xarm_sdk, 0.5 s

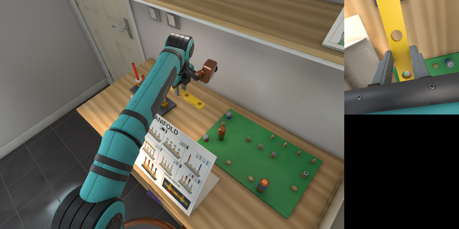R 633 323 218, 0 12 -99, 100 4 1, 29. Base. Camera 269 -177 833, 32 54 -78, 76 -64 -13
arm.set_servo_cartesian([633.5, 323.3, 217.9, 179.6, -7.0, 92.4])
arm.set_gripper_position(226)
base.move(0.0, 0.0, 0.0)

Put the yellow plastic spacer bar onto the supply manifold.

arm.set_servo_cartesian([623.3, 466.2, 236.5, 179.9, -7.6, 91.9])
arm.set_gripper_position(163)
